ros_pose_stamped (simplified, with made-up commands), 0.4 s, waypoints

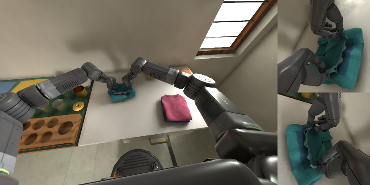R 560 -8 877, -10 -10 -99, 66 74 -14, 0, tips 16 39 125, 22 52 126, 5 49 126, -13 47 122, -28 48 109. L 554 116 878, -12 9 -99, -78 61 15, 0, tips 16 -37 125, 22 -53 126, 9 -52 126, -13 -47 122, -27 -49 110. Base. Head -8 48. Camera 91 -10 1381, 63 -9 -77, -14 -99 1
right_pose: {position: {x: 0.5601, y: -0.0080, z: 0.8774}, orientation: {x: -0.358, y: -0.931, z: 0.066, w: 0.026}}
right_gripper: {position: 0.0000}
right_thumb: {thumb_x: 0.0160, thumb_y: 0.0386, thumb_z: 0.1248}
right_index: {index_x: 0.0217, index_y: 0.0519, index_z: 0.1261}
right_middle: {middle_x: 0.0048, middle_y: 0.0494, middle_z: 0.1259}
right_ring: {ring_x: -0.0127, ring_y: 0.0467, ring_z: 0.1219}
right_little: {little_x: -0.0278, little_y: 0.0484, little_z: 0.1091}
left_pose: {position: {x: 0.5543, y: 0.1155, z: 0.8776}, orientation: {x: 0.436, y: -0.897, z: -0.066, w: 0.033}}
left_gripper: {position: 0.0000}
left_thumb: {thumb_x: 0.0164, thumb_y: -0.0375, thumb_z: 0.1252}
left_index: {index_x: 0.0222, index_y: -0.0528, index_z: 0.1264}
left_middle: {middle_x: 0.0086, middle_y: -0.0516, middle_z: 0.1257}
left_ring: {ring_x: -0.0129, ring_y: -0.0470, ring_z: 0.1221}
left_little: {little_x: -0.0272, little_y: -0.0495, little_z: 0.1096}
base: {forward: 0.0000, left: 0.0000, turn_left: 0.000}
head: {pan: -0.140, tilt: 0.837}

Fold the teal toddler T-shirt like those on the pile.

right_pose: {position: {x: 0.5643, y: -0.0080, z: 0.8733}, orientation: {x: -0.358, y: -0.931, z: 0.066, w: 0.025}}
right_thumb: {thumb_x: 0.0220, thumb_y: 0.0827, thumb_z: 0.0974}
right_index: {index_x: 0.0178, index_y: 0.0236, index_z: 0.1109}
right_middle: {middle_x: 0.0056, middle_y: 0.0365, middle_z: 0.1187}
left_pose: {position: {x: 0.5581, y: 0.1156, z: 0.8734}, orientation: {x: 0.436, y: -0.897, z: -0.065, w: 0.032}}
left_gripper: {position: 0.0004}
left_thumb: {thumb_x: 0.0212, thumb_y: -0.0822, thumb_z: 0.0982}
left_index: {index_x: 0.0179, index_y: -0.0263, index_z: 0.1131}
left_middle: {middle_x: 0.0047, middle_y: -0.0383, middle_z: 0.1186}
left_ring: {ring_x: -0.0129, ring_y: -0.0469, ring_z: 0.1221}
left_little: {little_x: -0.0271, little_y: -0.0494, little_z: 0.1096}
base: {forward: 0.0001, left: 0.0000, turn_left: 0.000}
